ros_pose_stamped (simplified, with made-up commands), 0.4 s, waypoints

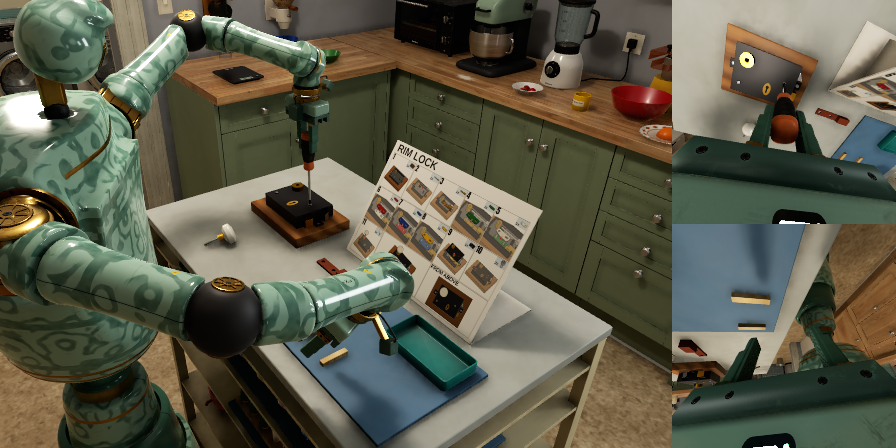R 460 -141 99, -47 34 -82, -58 -82 -1, 70. L 463 398 238, 0 -1 -100, 61 -79 0, 28. Base. Camera 421 -904 797, 7 85 -52, 100 -8 0
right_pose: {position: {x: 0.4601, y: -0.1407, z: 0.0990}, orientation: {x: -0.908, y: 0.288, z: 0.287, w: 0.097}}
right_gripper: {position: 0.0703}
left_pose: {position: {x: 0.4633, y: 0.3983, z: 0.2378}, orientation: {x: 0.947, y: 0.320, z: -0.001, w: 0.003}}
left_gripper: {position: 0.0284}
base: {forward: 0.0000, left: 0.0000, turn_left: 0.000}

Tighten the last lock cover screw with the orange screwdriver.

right_pose: {position: {x: 0.4605, y: -0.1403, z: 0.0990}, orientation: {x: -0.908, y: 0.288, z: 0.287, w: 0.097}}
left_pose: {position: {x: 0.4626, y: 0.4014, z: 0.2342}, orientation: {x: 0.989, y: -0.149, z: -0.004, w: 0.003}}
left_gripper: {position: 0.0000}
